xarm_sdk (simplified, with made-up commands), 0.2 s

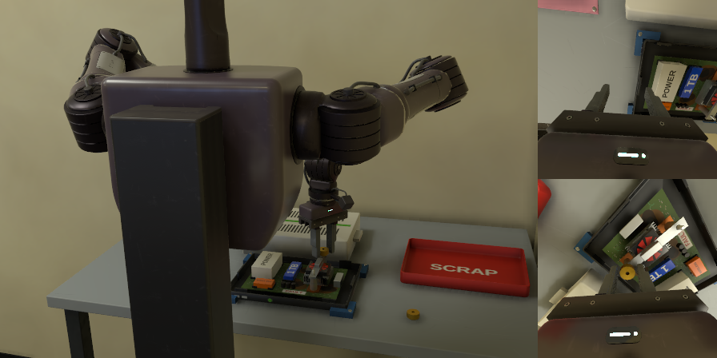R 433 -110 913, 0 0 -100, -79 62 0, 34. L 400 112 938, 0 0 -100, -1 -100 0, 64. Base. Camera -855 -374 1503, 91 28 -30, 28 -96 -3
right.set_servo_cartesian([432.9, -110.3, 913.3, 179.8, 0.0, -128.1])
right.set_gripper_position(261)
left.set_servo_cartesian([400.4, 112.4, 938.1, -180.0, 0.0, -0.4])
left.set_gripper_position(491)
base.move(0.0, 0.0, 0.0)

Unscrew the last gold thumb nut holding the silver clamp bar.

right.set_servo_cartesian([433.3, -110.6, 913.8, 180.0, 0.0, -155.6])
left.set_servo_cartesian([400.3, 112.1, 938.2, -180.0, 0.0, -0.4])
base.move(0.0, -0.1, 0.0)
